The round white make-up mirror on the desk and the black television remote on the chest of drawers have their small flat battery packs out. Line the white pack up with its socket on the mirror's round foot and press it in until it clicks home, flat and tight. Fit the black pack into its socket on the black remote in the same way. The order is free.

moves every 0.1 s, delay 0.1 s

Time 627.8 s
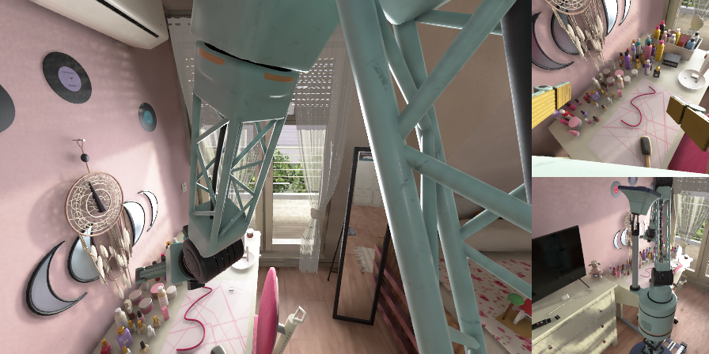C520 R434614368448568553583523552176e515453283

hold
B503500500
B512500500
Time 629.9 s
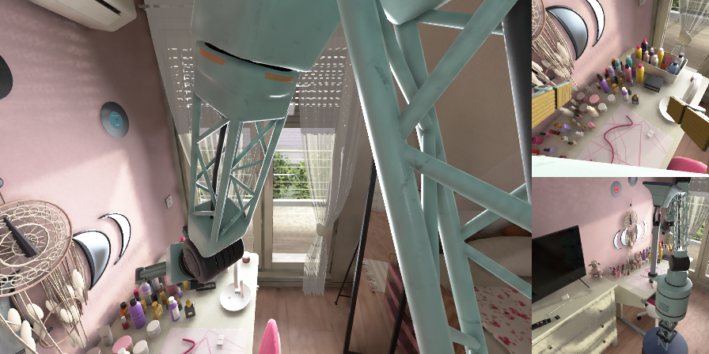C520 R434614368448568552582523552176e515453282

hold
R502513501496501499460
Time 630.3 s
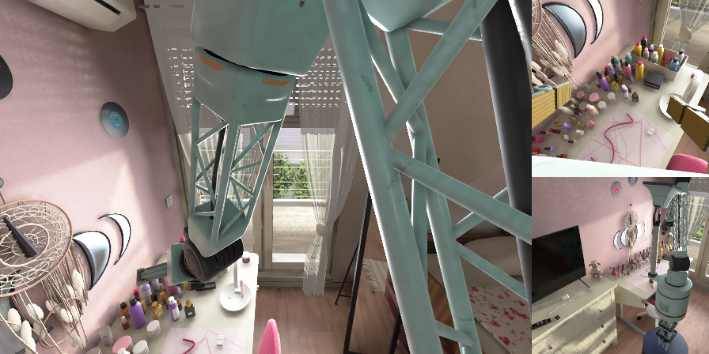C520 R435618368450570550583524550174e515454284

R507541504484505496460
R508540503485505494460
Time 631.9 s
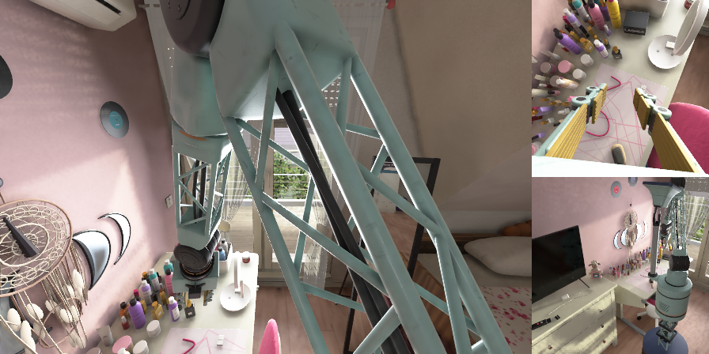C520 R441652372477593528596517523056e496469307

R501506501
R501506501501501498500
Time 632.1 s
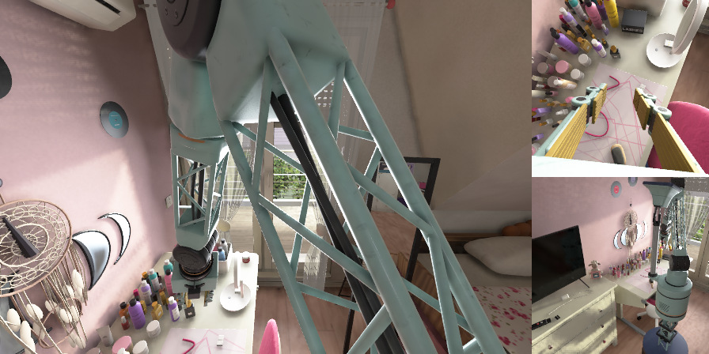C520 R441654372479594528596516522056e495469308

R502509501501502496500
R502514501501503494500
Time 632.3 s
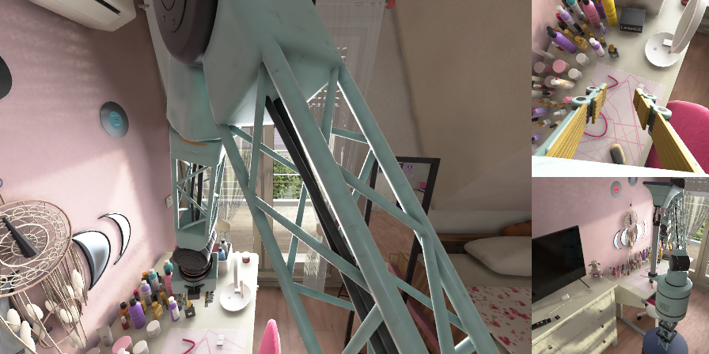C520 R441655372480594528597514521056e494470308

R503519502502504492500
R505523503504505491500
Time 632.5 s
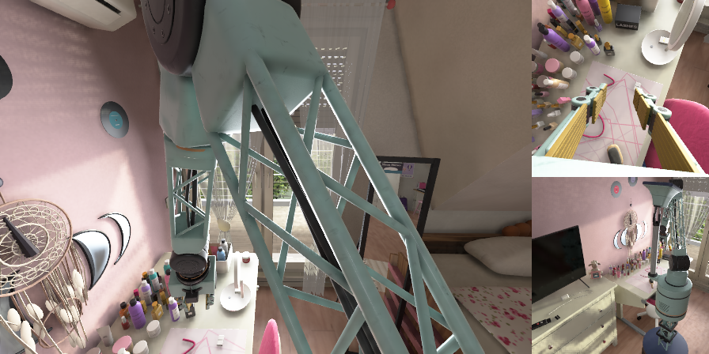C520 R442659372486595529598509519056e491472309

R504527504506505490500
R505528504507505490500
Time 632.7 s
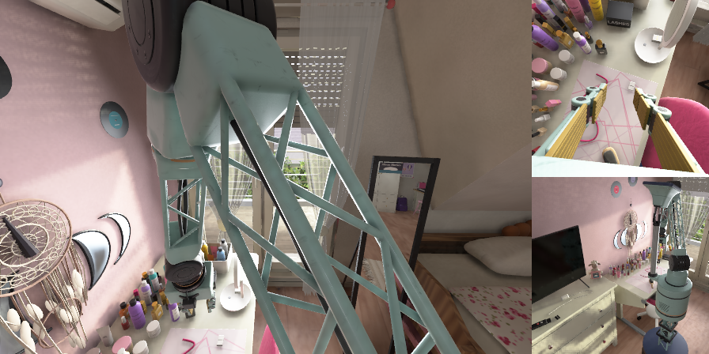C520 R443665373493595532599502515056e485476311

R505529504509504490500
R505531503511504492500
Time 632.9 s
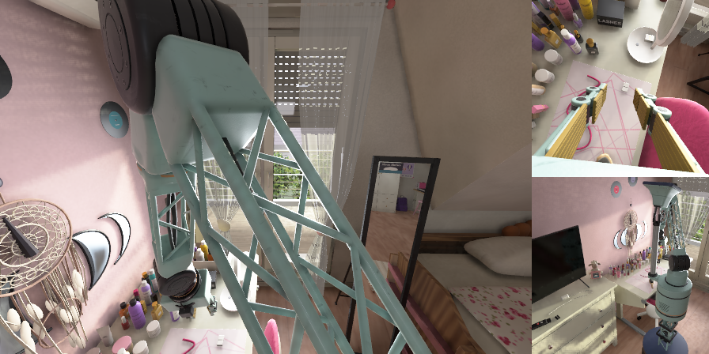C520 R444671374501593536599494512056e478481313

R505532503512503494500
R506533504513502496500
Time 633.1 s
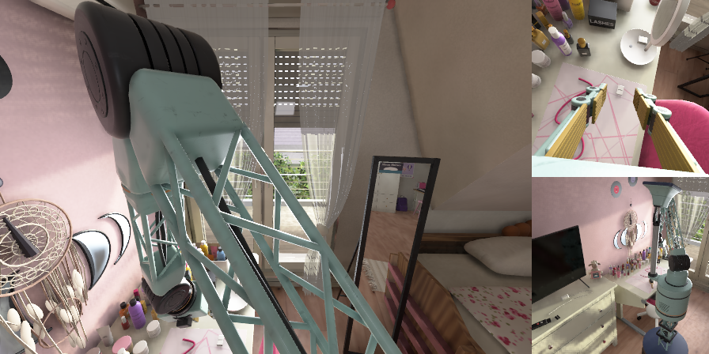C520 R445678375507590543599488508056e470488314

R506535504512501498500
R505537503511501501500
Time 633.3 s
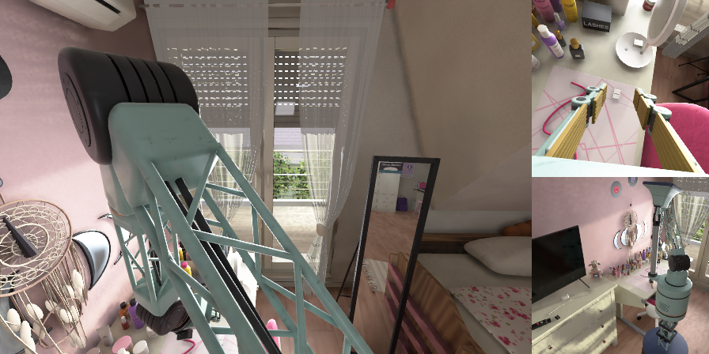C520 R447685376510585551599485506056e461495316

R507539504510501504500
R507541504509501507500
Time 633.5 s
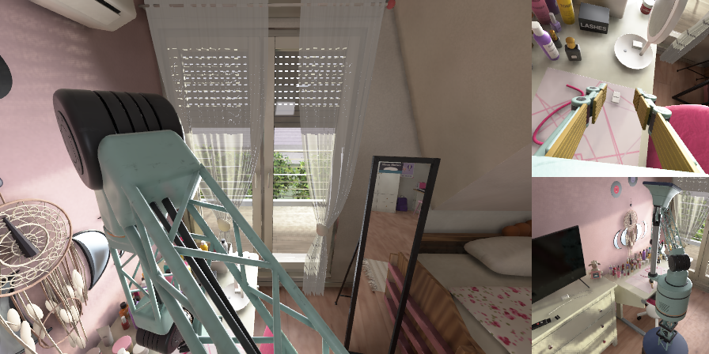C520 R448693377509582557599486504056e454504319

R507542503506501509500
R507540503503502509500
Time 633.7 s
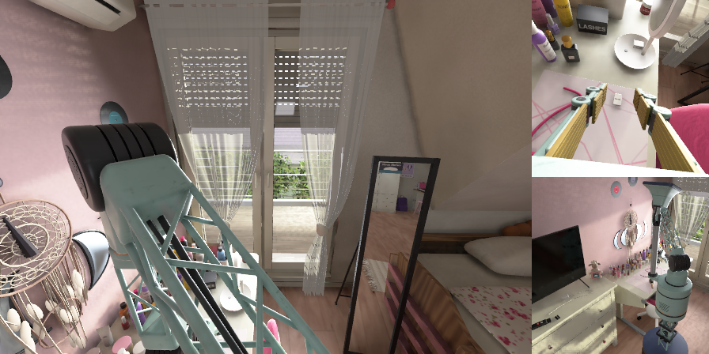C520 R449702378505579562600492503056e448515323

R507535503501502507500
R506528502
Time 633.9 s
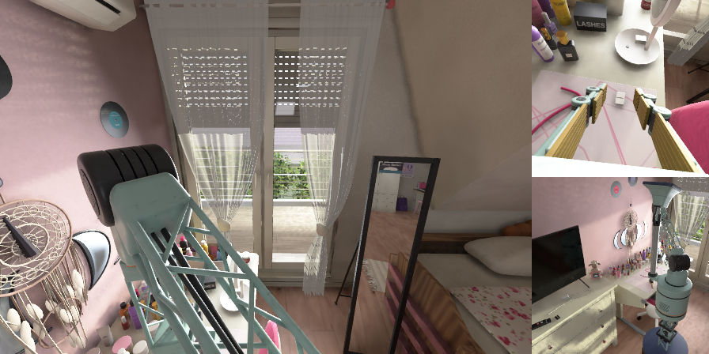C520 R450711378501578563600498500056e444525329

R504519501
R503509501
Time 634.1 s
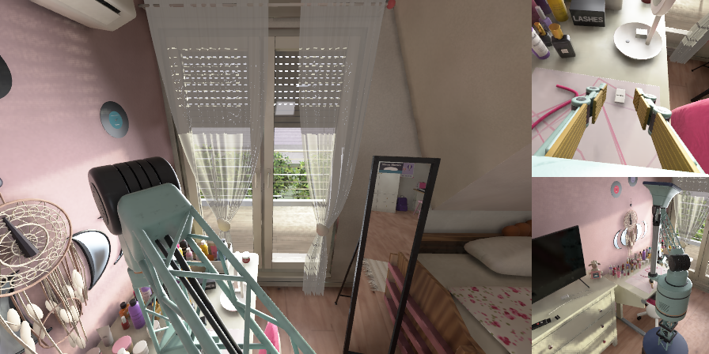C520 R451716379500578563600500500056e443532333

hold
hold
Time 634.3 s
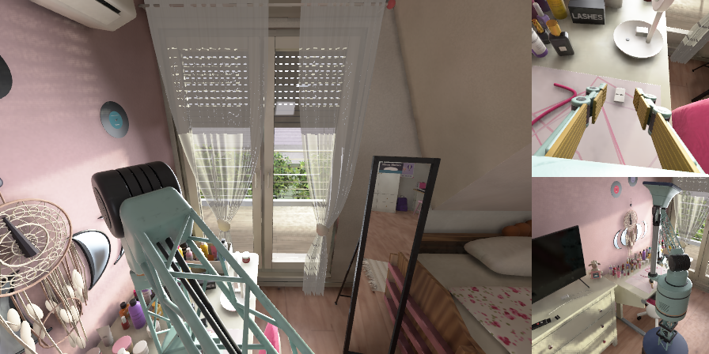C520 R452717379500578563600500500056e442534334

hold
R500508507500501500492
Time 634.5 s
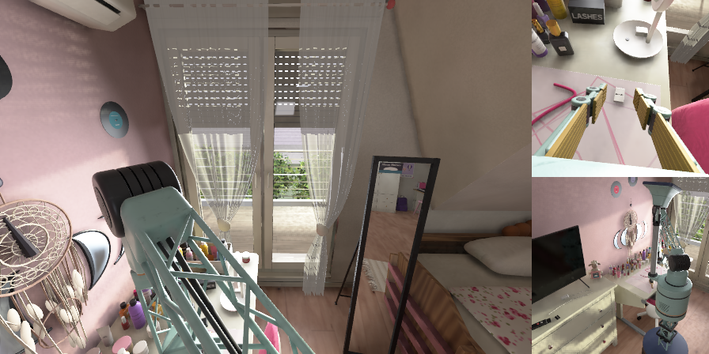C520 R452717379500578563600500501056e442534334

R501516514
R501522516500501501500
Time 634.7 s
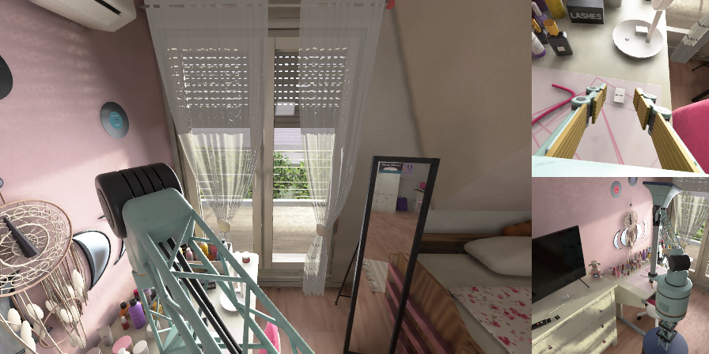C520 R452720381501578563600500500055e442535335

R501521513500501501500
R500519509
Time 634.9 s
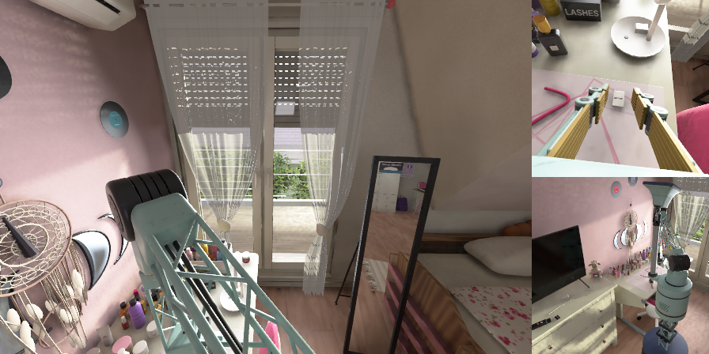C520 R452724384501578563600500499047e442540339

R500516506
R500512503
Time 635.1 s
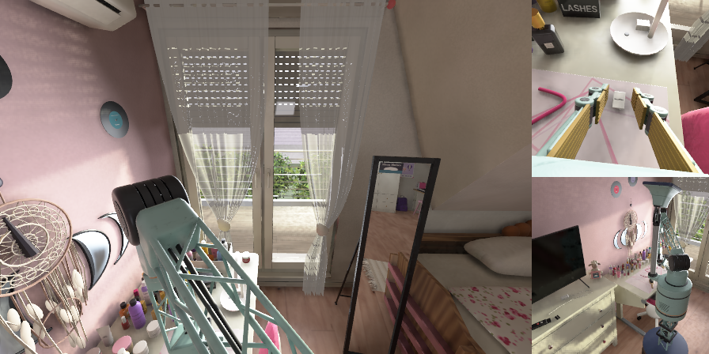C520 R452729386501578563600500498048e442544341

R499508501500500500460
R500504500500500500460
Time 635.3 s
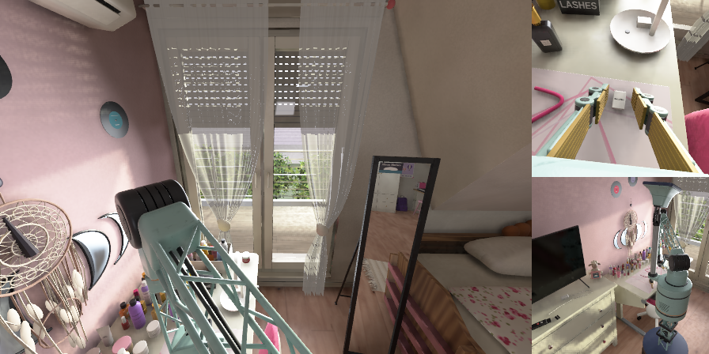C520 R452731387501578563600500498048e442547342

R501501499500500500460
R501501500500500500462
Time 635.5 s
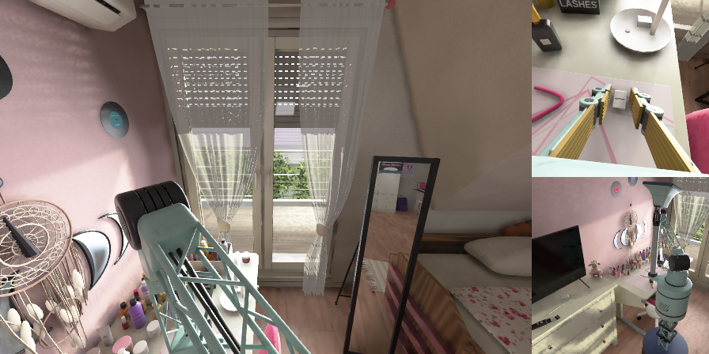C520 R452731387501578563600500498031e441548342

R500501500
hold
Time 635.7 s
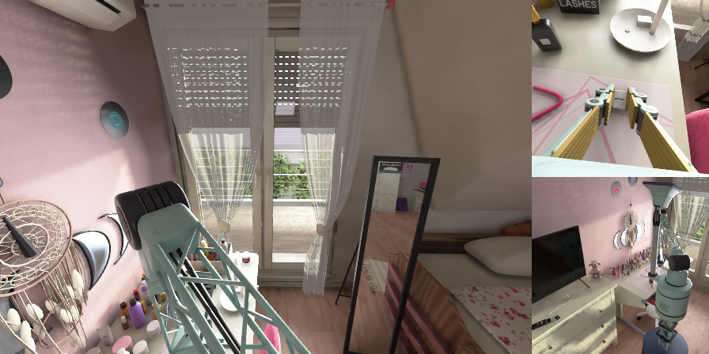C520 R452731387501578563600500498025e442548343

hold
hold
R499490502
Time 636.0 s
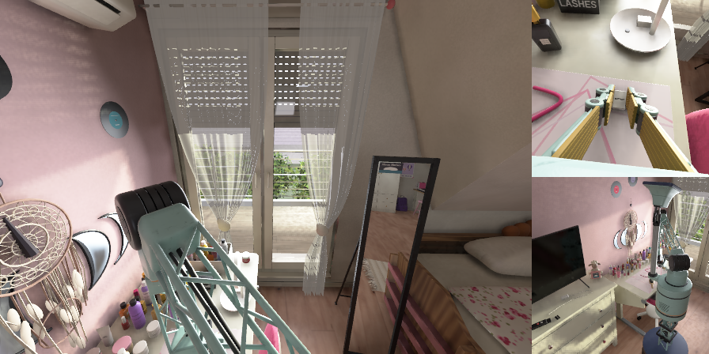C520 R452731387501578563600500498024e441548342

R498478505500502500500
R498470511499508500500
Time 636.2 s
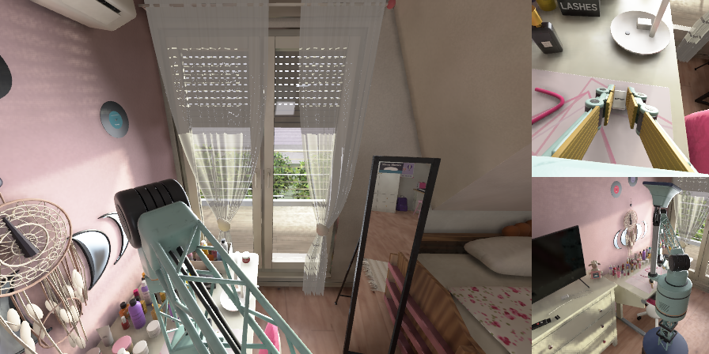C520 R452729387501577563600500498024e442547342

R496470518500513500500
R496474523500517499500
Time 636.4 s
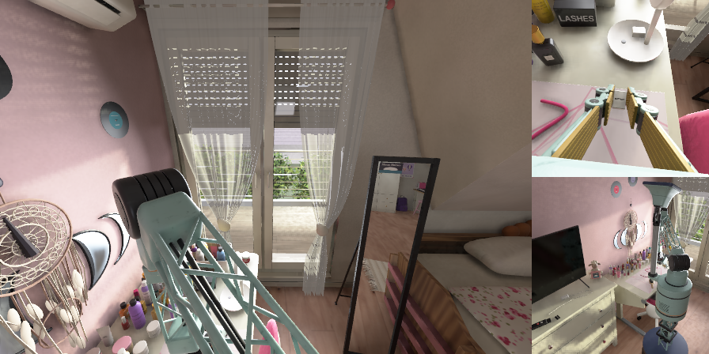C520 R452722390505578563600501491026e444540340

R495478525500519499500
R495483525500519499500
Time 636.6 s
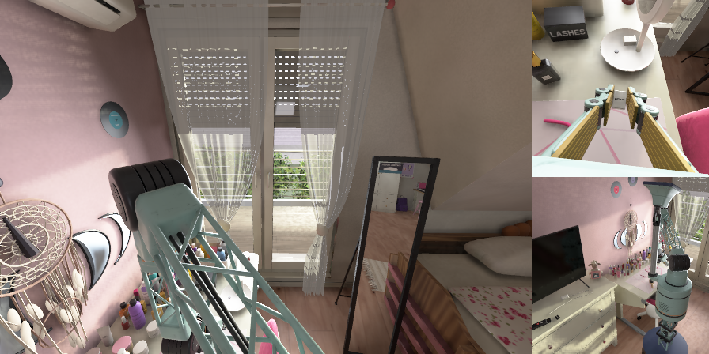C520 R451717395513578561598500478026e446534338

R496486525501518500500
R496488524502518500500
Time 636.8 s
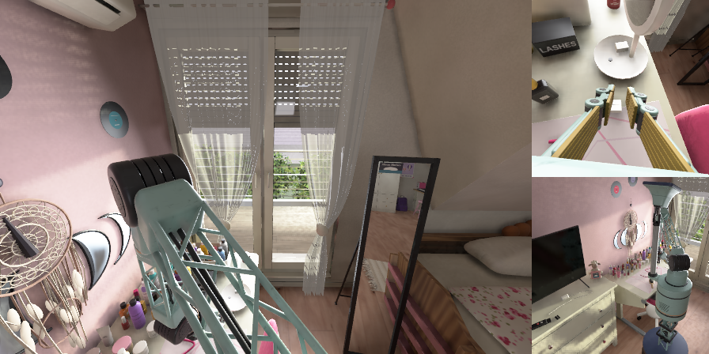C520 R450713401522578558594500465020e447531337

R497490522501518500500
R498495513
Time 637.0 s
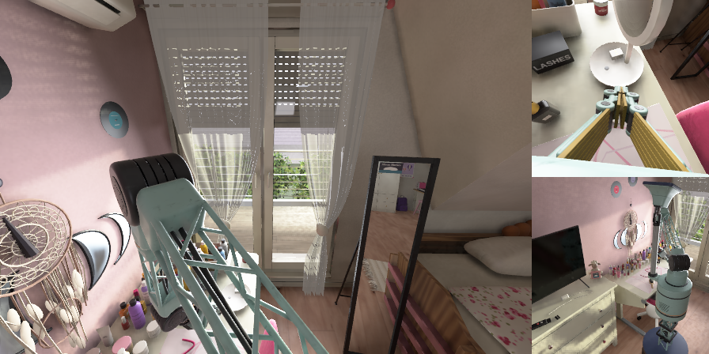C520 R449711406530578555588500452000e447531338

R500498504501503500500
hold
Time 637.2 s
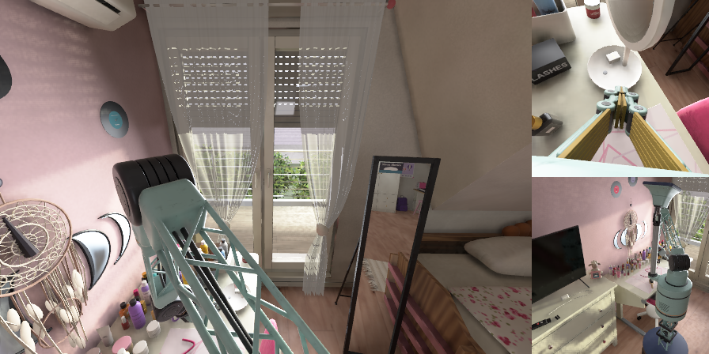C520 R449710408534578552584500446000e448532338

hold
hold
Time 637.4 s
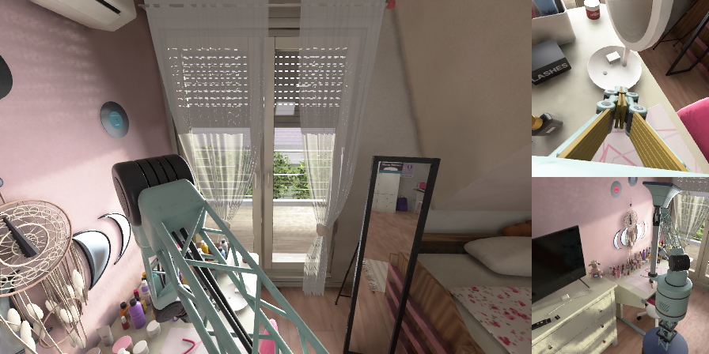C520 R449710408533578553585500447000e448532338

R496504490500502500540
R491508481500505500540
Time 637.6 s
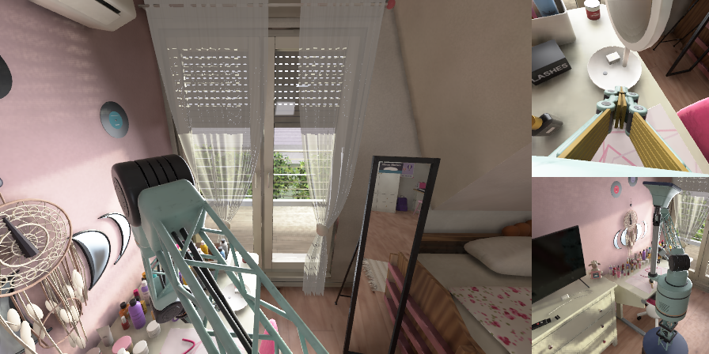C520 R449710408533578553584500446000e447532338

R488510476500507499540
R489510476500507499540
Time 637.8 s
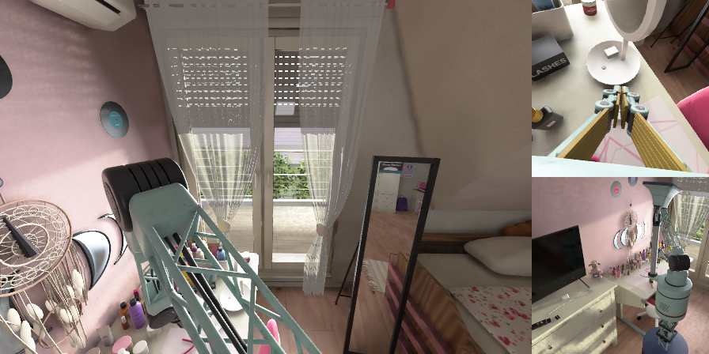C520 R446712403536578552582500443008e445533336

R490509480500505500540
R493507484500503500527
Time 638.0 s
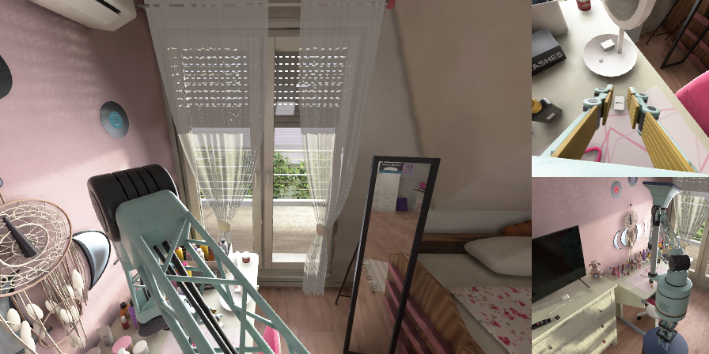C520 R444714398539577550579500439036e441536333

R497504491
R499501497
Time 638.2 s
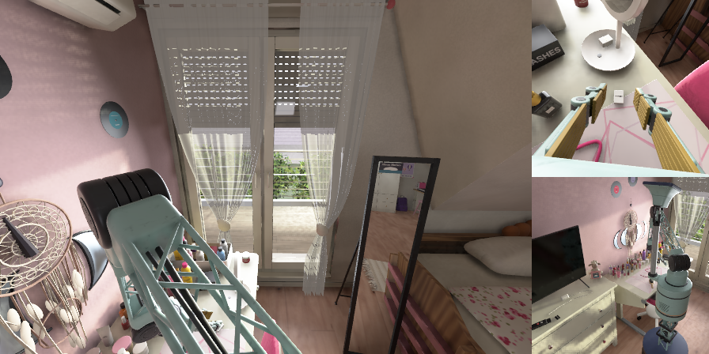C520 R443716395540577550578500437056e438537331

hold
hold
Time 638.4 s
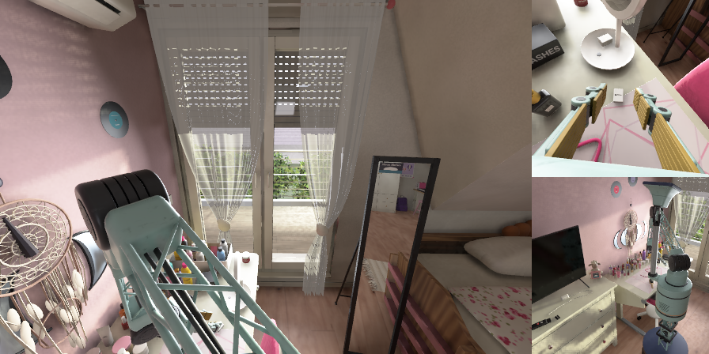C520 R442716394540577550578500437056e437538330

R504509506498498501492
R509518512497496502500
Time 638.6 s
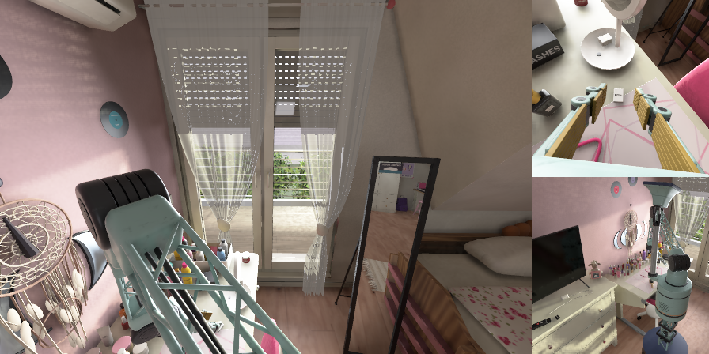C520 R442716395539578549578500438056e438538331

R511524514497495503500
R509523512497495503500
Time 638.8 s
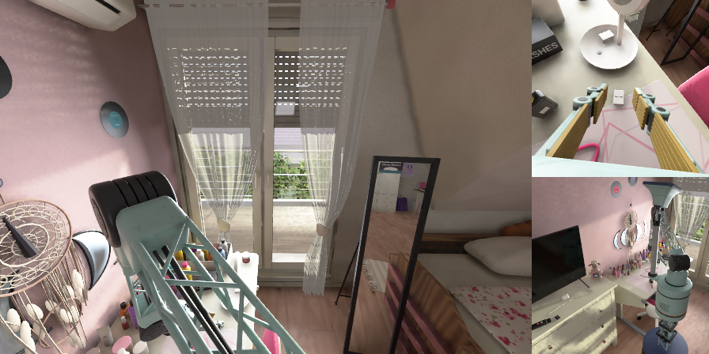C520 R445721398537579549580499440048e439540334

R506520509498496502500
R504518506
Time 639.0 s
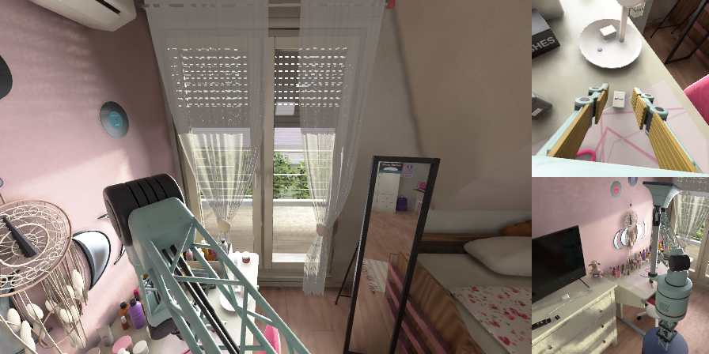C520 R447725400534581548582500443048e441543338

R502514502500499501500
R501509501500499501460
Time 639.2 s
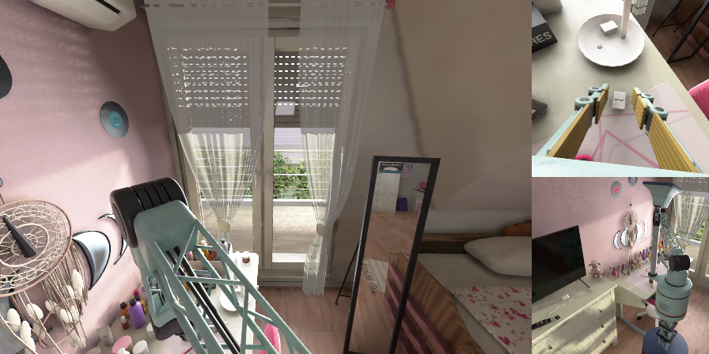C520 R447729401533581548583500444048e441546341

R500504501500500501460
R500501500500500500460
